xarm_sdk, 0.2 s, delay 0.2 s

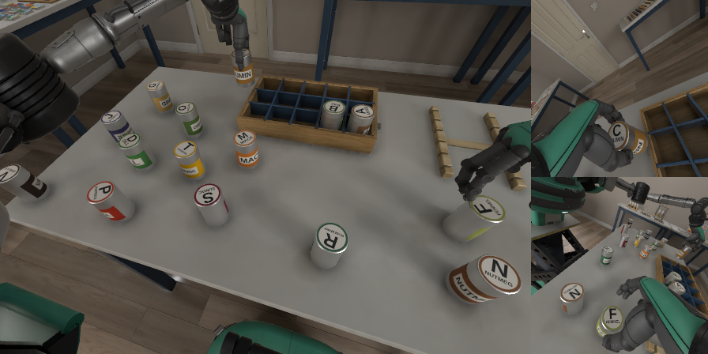R 431 -245 934, -28 0 -96, -1 100 1, 74, tips 15 2 124, 24 91 126, 6 92 125, -10 41 66, -21 39 60. L 705 270 961, 1 2 -100, -96 -27 -2, 43, tips 15 -15 124, 24 -74 126, 7 -74 125, -10 -40 59, -21 -39 54. Base. Head 17 43. Camera 152 24 1244, 57 21 -79, 29 -96 -5
right.set_servo_cartesian([430.9, -245.3, 933.7, 179.6, -16.3, -179.2])
right.set_gripper_position(655)
right.move_thumb(15.1, 2.3, 124.4)
right.move_index(23.8, 90.9, 125.6)
right.move_middle(6.4, 91.5, 125.4)
right.move_ring(-9.9, 40.7, 66.0)
right.move_little(-21.4, 39.2, 59.6)
left.set_servo_cartesian([705.1, 270.3, 960.5, -179.0, 0.6, -74.3])
left.set_gripper_position(384)
left.move_thumb(15.1, -15.2, 124.3)
left.move_index(24.0, -73.6, 125.6)
left.move_middle(6.7, -73.5, 124.6)
left.move_ring(-9.8, -40.1, 59.1)
left.move_little(-21.2, -39.3, 53.6)
base.move(0.0, 0.0, 0.0)
head.move(17.1, 43.0)

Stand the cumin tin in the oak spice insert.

right.set_servo_cartesian([430.8, -245.4, 933.6, 179.6, -16.2, -179.2])
right.set_gripper_position(660)
right.move_thumb(15.3, 1.7, 124.3)
right.move_index(23.8, 91.1, 125.6)
right.move_middle(6.4, 91.2, 125.5)
right.move_ring(-9.9, 40.6, 66.1)
right.move_little(-21.2, 39.3, 59.7)
left.set_servo_cartesian([667.9, 180.6, 977.9, -179.1, 0.5, -89.1])
left.set_gripper_position(252)
left.move_thumb(16.7, -30.2, 122.2)
left.move_index(22.9, -64.2, 123.5)
left.move_middle(6.5, -67.4, 122.9)
left.move_ring(-9.9, -41.1, 57.0)
left.move_little(-21.1, -40.2, 52.2)
base.move(-0.1, 0.0, 0.0)
head.move(16.9, 42.9)
